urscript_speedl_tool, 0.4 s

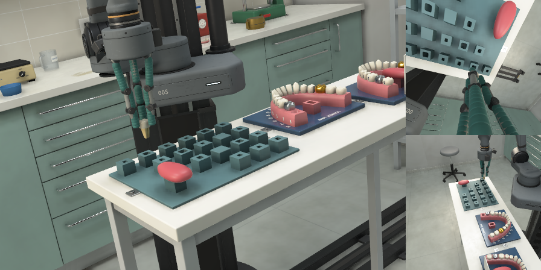R -173 312 1069, 0 100 -1, 13 -1 -99, 23. Base. Camera 390, -5 32 94, 99 14 0

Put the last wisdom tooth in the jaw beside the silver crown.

speedl(in_tool([0.161, -0.028, -0.044, 0.01, -0.01, -0.61]), a=5)
rq_move(219)
set_base([0.000, 0.000, 0.000])
